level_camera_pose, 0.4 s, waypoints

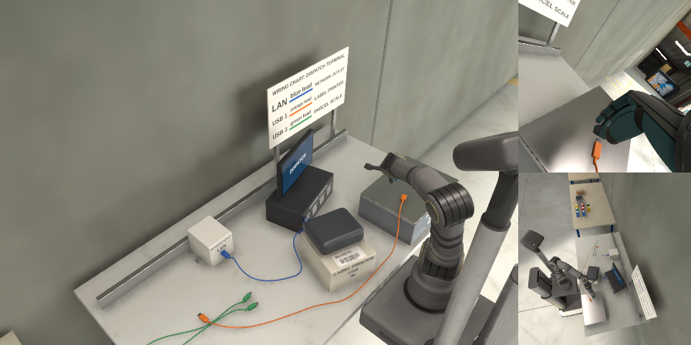R 412 1029 1174, 1 98 19, 58 -16 80, 4, tips 13 32 103, 17 47 105, 3 48 104. Base. Camera 1219, -3 64 77, 100 4 0
R603757544501598519558484580004t500500500i500500500m500500500 B500500500

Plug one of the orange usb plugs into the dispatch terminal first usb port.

R598759541517598506516492598008t500497501i500502501m500501500
